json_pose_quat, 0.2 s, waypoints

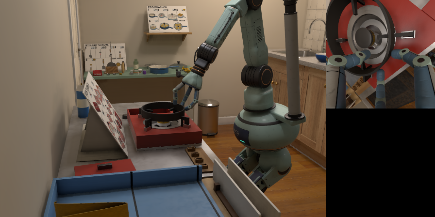R 412 107 142, 47 2 -88, -88 -1 -47, 46, tips 0 -31 146, 27 16 147, -27 16 147. Base. Camera 917 1371 535, -30 -91 -29, -95 31 0
{"arm": {"position": [0.412, 0.107, 0.142], "rotation": [0.176, -0.690, 0.682, -0.166], "gripper": 0.046, "thumb": [0.000, -0.031, 0.146], "index": [0.027, 0.016, 0.147], "middle": [-0.027, 0.016, 0.147]}, "base": [0.000, 0.000, 0.000]}

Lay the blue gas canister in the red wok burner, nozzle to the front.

{"arm": {"position": [0.412, 0.107, 0.169], "thumb": [0.000, -0.030, 0.147]}}
